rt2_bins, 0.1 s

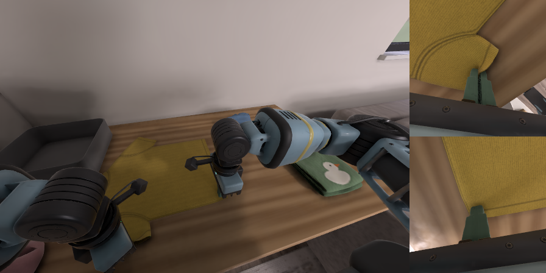R 442 -133 775, 0 0 -100, 100 -2 0, 0. L 378 126 774, 0 0 -100, -86 -50 0, 3. Base. Head -16 38. Camera 242 -24 1166, 76 -21 -62, -27 -96 0

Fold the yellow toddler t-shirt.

0 129 128 127 128 128 128 253 129 128 128 128 128 128 254 128 128 128 128 128
